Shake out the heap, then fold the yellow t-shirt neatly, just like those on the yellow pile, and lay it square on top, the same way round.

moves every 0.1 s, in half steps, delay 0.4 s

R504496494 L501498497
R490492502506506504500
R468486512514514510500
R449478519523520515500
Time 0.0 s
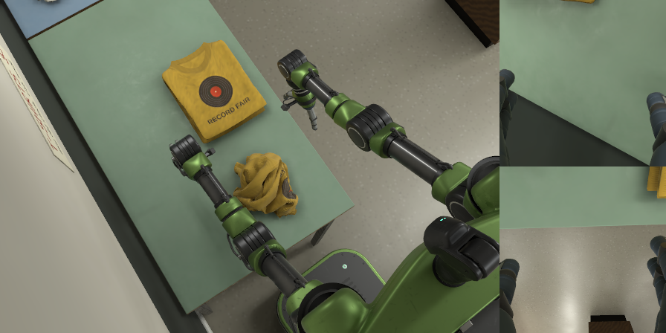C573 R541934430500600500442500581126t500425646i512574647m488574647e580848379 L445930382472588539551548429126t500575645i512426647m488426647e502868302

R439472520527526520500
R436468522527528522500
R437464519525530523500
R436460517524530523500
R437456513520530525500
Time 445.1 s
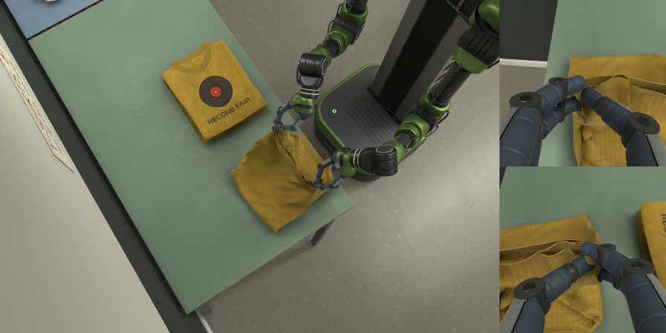C573 R523925411438567459445500583000t500502644i512506649m488517645e586933511 L553925363436567462449500586000t500507646i512494648m488493647e647933424

R431476459491486510500 L441476467493494511500
R431474459492486512500 L442476466493494511500
R431476459492488512500 L442478466492494512500
R433482459492490512500 L442484464492496512500
R433490459491494510500 L441488462492498512500
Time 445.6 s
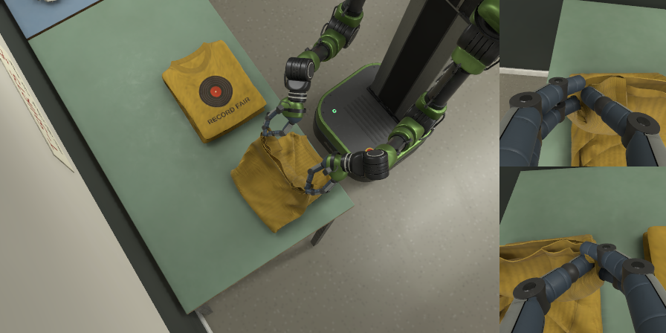C573 R512922404438562452439500579000t500502644i512506649m488517645e580930506 L543922357434562458447500585000t500506646i512494648m488493647e642930420

R435494458491496510500 L442494460493500511500
R435496458491498510500 L442494460493500511500
R437496457491498510500 L442496460493500511500
R440498460491498510500 L446498463492500512500
R457512471491498510500 L460512474492500512500
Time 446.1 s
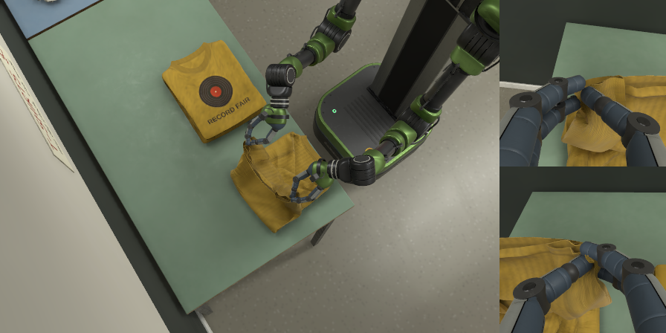C573 R498918395438555444433500574000t500502644i512506649m488517645e571925499 L531918349431555453444500583000t500506646i512494648m488493647e635927415

R481526488489500511500 L483526489490500512500
R511528513489500511500 L513528512492500512500
R538520533489500511500 L540522532492500512500
R555512544491498510500 L555512544493500511500
R562508547493498509500 L561508550493500509500
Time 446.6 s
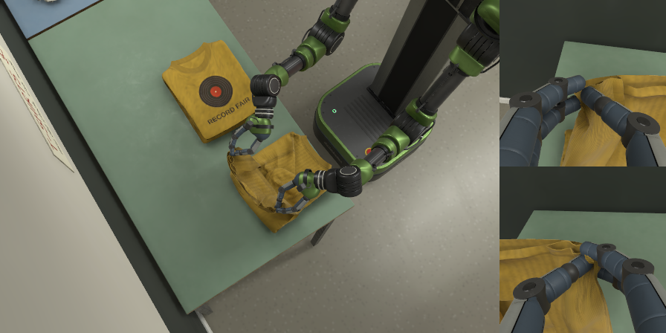C573 R485918386436547440432500573000t500502644i512506649m488517645e564920494 L520918341427547451444500583000t500506646i512494648m488493647e629922410

R563508549492498507500 L563508549493500509500
R561510548492498507500 L561510548495500508500
R558518547492498507500 L557516545493500509500
R555524544493498509500 L554522542493500511500
R552530542493500509500 L551528541493500511500
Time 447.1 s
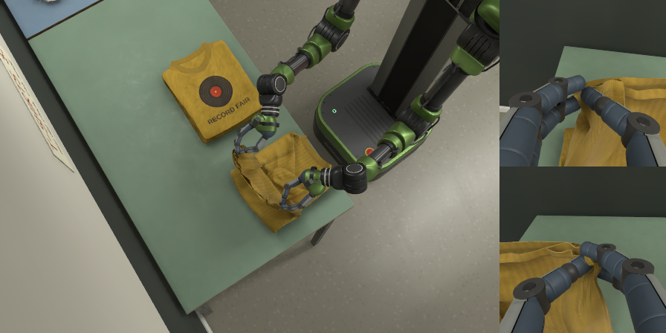C573 R491923391433538436431500572000t500502644i512506649m488517645e571926501 L526923346424539448444500583000t500506646i512494648m488493647e637928418

R551532541491500510500 L551532541493500511500
R549534539491500510500 L551534541493500509500
R546532538491500510500 L548532538493500509500
R534522528 L534522528
L519512516
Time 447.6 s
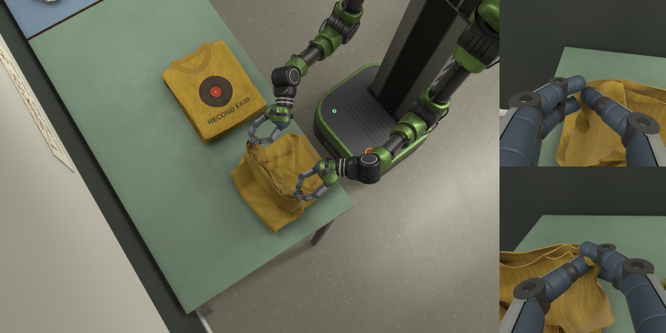C573 R503926400432531434430500572000t500502644i512506649m488517645e582933513 L537926355421531447444500583000t500506646i512494648m488493647e649934429

L509504507499500503500
hold
hold
L501498502
R503498503
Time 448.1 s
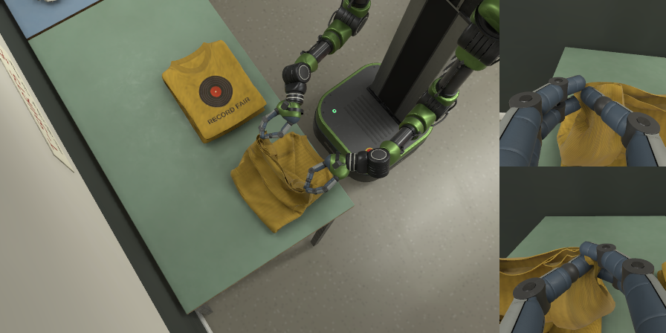C573 R510932406430524433430500572000t500502644i512506649m488517645e590936522 L545932361420525446444500583000t500506646i512494648m488493647e658937438

L501498502
R504500500
hold
hold
hold
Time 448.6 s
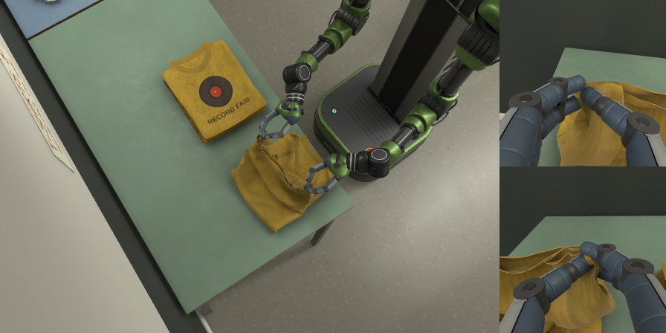C573 R511932406430524432430500572000t500502644i512506649m488517645e591936522 L546932361420524446444500583000t500506646i512494648m488493647e659937438

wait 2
R504498505 L503498503
R516498515498500501500 L516498513498500501500
R531498527497500503500 L531498525497500503500
R545498534495500504500 L545500534
R548498538495500504500 L549500539496500506500
R548508538496500506500 L549510539496500506500
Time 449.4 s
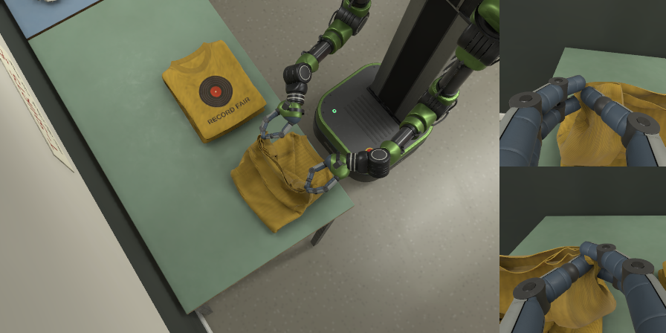C573 R511932406430524432430500572000t500502644i512506649m488517645e591936522 L546932361420524446444500583000t500506646i512494648m488493647e659937438

R547522536494500507500 L546522538495500508500
R546532536494500507500 L546530536495500508500
R543532535494500507500 L545532534495500508500
R531522527 L533522526
R519512516497500503500
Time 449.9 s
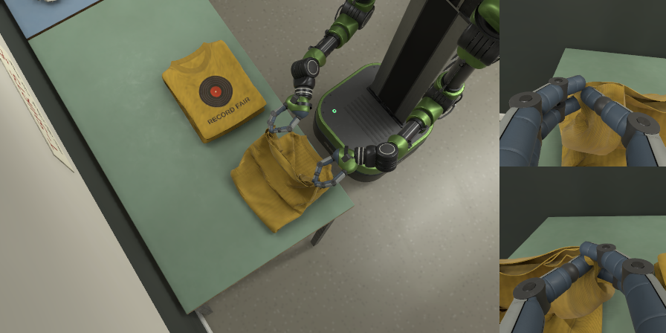C573 R519932412430521432430500572000t500502644i512506649m488517645e597937530 L553932367419521445444500583000t500506646i512494648m488493647e666937445

hold
hold
hold
hold
hold
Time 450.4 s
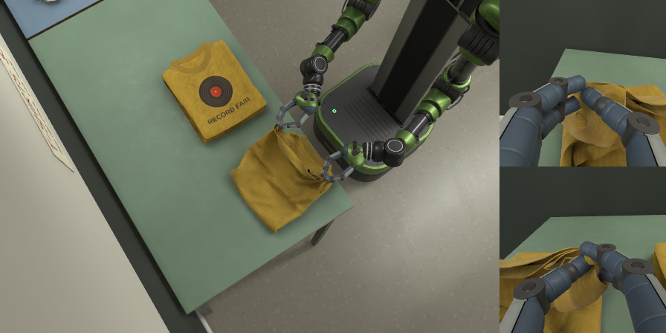C573 R526937418429516431430500572000t500502644i512506649m488517645e603937538 L561937373418516445444500583000t500506646i512494648m488493647e673937453

hold
hold
hold
hold
hold
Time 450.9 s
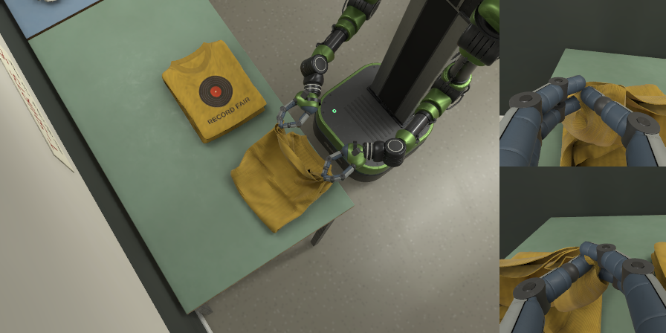C573 R526938418429515431430500572000t500502644i512506649m488517645e604937539 L561938373418516445444500583000t500506646i512494648m488493647e673937454

R512512508497500503500 L512514508497500503500
R523526515494500507500 L521528516495500508500
R530538523491500510500 L530540523493500511500
R531540525489500511500 L532540524492500512500
R531544527489500511500 L533542526492500512500
R531544525489500511500 L531544525492500512500
R527548522489500511500 L527546522492500512500
R522546518490500512500 L522546518492500514500
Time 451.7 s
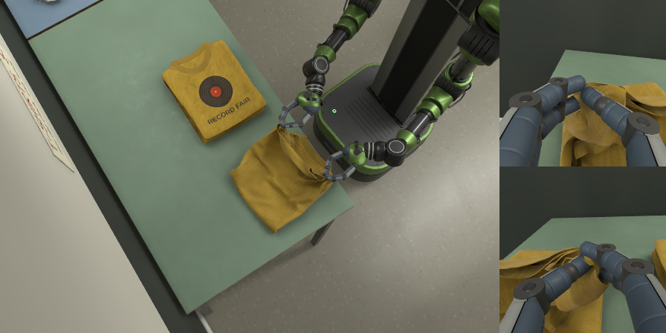C573 R529941419429512431430500572000t500502644i512506649m488517645e606937542 L563941374418512444444500583000t500506646i512494648m488493647e675936456

R518546515490500512500 L518546515490500514500
R516546513490500512500m500498500 L518546513490500514500
R516546513488500513500 L517546511490500514500
R514544514489502511500 L515544511492498512500
R509530512493502509500 L512532508493498509500
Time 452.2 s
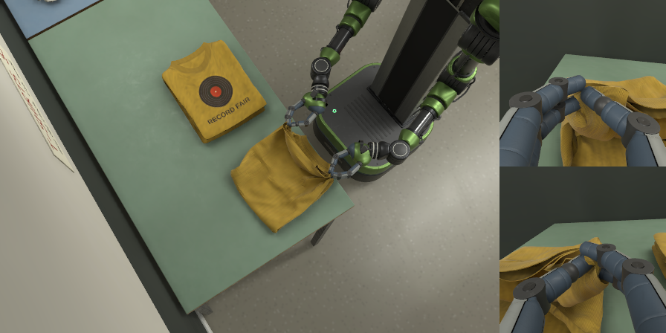C573 R534950424429501430430500571000t500501644i512506649m488517645e609936547 L569950379417502444444500583000t500506646i512494648m488493647e679935461

R505516507t500508496
L503506503499500503500
R503500501498500501500
hold
hold
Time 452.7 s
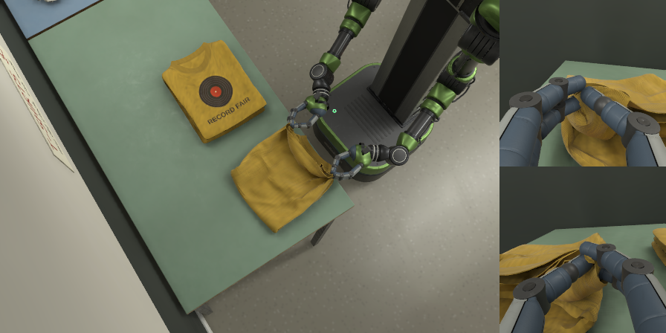C573 R537959426429491431430500572000t500501644i512506649m488517645e608936547 L572959381418491444444500583000t500506646i512494648m488493647e678935461

hold
hold
hold
hold
R500500500
